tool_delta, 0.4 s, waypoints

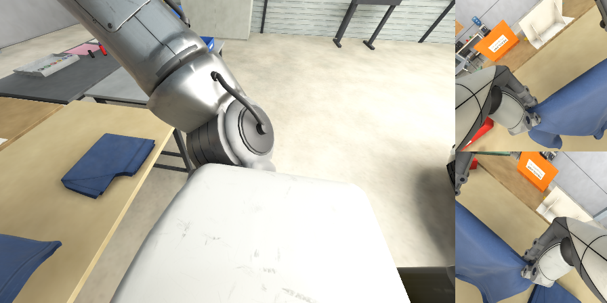R -533 274 43, 0 100 0, -100 0 9, 4, tips 16 33 135, 26 51 135, 9 54 137, -12 52 131. L -572 275 -147, 0 100 0, 97 0 -25, 3, tips 16 -35 134, 25 -54 136, 8 -56 137, -11 -53 132. Base. Head -80 52. Camera 588, 0 78 62, 100 0 0

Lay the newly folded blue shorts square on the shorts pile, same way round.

R499500500500500500497t505538484i494483491m496488493r501495498 L501499500500501500497t504468486i495520490m498513493r500501499 B487374501 E502500
